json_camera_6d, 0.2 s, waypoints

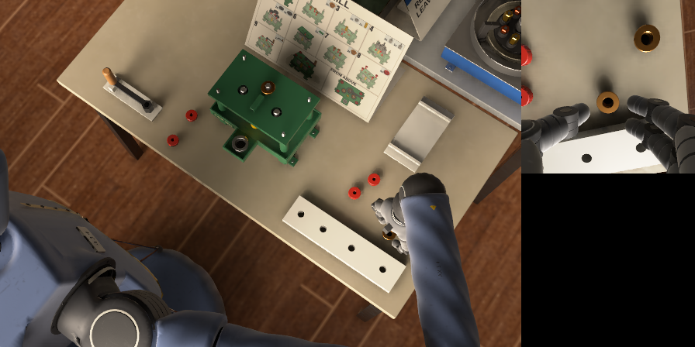R 333 141 1694, 4 27 96, 62 75 -24, 44, tips 0 -34 177, 15 32 178, -15 33 178. Base. Camera 2509, -5 -27 -96
{"arm": {"position": [0.333, 0.141, 1.694], "rotation": [0.787, -0.602, 0.135, 0.615, 0.751, -0.241], "gripper": 0.044, "thumb": [0.000, -0.034, 0.177], "index": [0.015, 0.032, 0.178], "middle": [-0.015, 0.033, 0.178]}, "base": [0.000, 0.000, 0.000]}

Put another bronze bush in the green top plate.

{"arm": {"position": [0.333, 0.144, 1.708], "rotation": [0.787, -0.602, 0.135, 0.615, 0.751, -0.241], "gripper": 0.044, "thumb": [0.000, -0.034, 0.177], "index": [0.015, 0.032, 0.178], "middle": [-0.015, 0.033, 0.178]}, "base": [0.000, 0.000, 0.000]}
